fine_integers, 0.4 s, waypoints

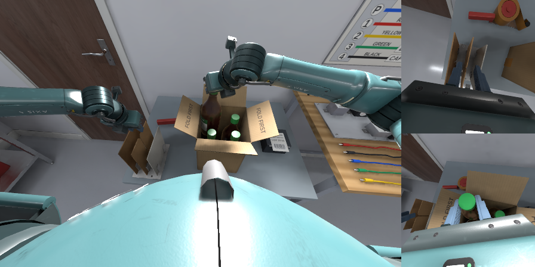R 533 -6 380, 61 29 -74, 40 -92 -2, 33. L 439 283 252, 36 1 -93, 0 -100 -1, 28. Base. Head 5 52. Camera 105 6 682, 61 5 -79, 8 -100 0
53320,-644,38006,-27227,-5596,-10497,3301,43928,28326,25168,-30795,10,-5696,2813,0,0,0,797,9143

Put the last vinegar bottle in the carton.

53101,-774,28583,-27247,-5596,-10430,33,43887,28322,25296,-30792,11,-5727,2813,1,3,3,811,9135
